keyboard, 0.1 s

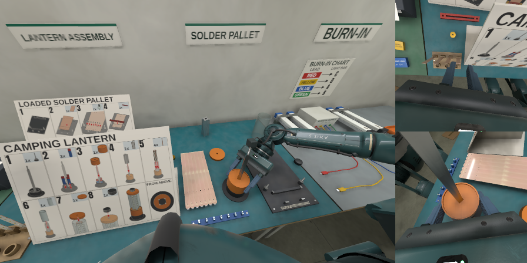R 143 437 246, -60 66 -46, -60 1 80, 71. L -507 280 131, 0 98 17, 100 0 1, 27. Base. Camera 1277, 0 64 77, 100 0 0

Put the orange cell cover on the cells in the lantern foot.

R> z21
